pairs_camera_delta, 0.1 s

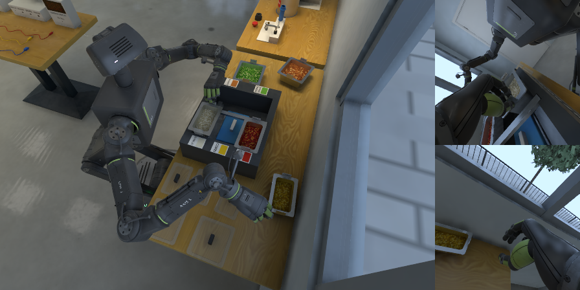R 137 215 829, 27 54 80, 83 30 -47, 30, tips 15 24 124, 24 69 125, 6 70 125, -10 40 66, -22 39 60. L -26 -207 1189, 6 87 48, 51 -44 74, 0, tips 17 -41 125, 23 -55 122, 3 -54 120, -10 -40 66, -22 -39 60. Base. Camera 1065, -1 -54 -84

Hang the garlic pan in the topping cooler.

R: position x=+0 y=+0 z=+0 thumb thumb_x=+0 thumb_y=-1 thumb_z=+0 index index_x=+0 index_y=+0 index_z=+0 middle middle_x=+0 middle_y=+0 middle_z=+0 ring ring_x=+0 ring_y=+0 ring_z=+0 little little_x=+0 little_y=+0 little_z=+0 | L: position x=+0 y=+1 z=+2 rotation rx=-0.4 ry=-0.1 rz=+0.1 thumb thumb_x=+2 thumb_y=-27 thumb_z=-12 index index_x=-2 index_y=+15 index_z=-8 middle middle_x=+2 middle_y=+13 middle_z=-9 ring ring_x=+0 ring_y=+0 ring_z=+0 little little_x=+0 little_y=+0 little_z=-1 | base forward=+0 left=+0 turn_left=+0.0
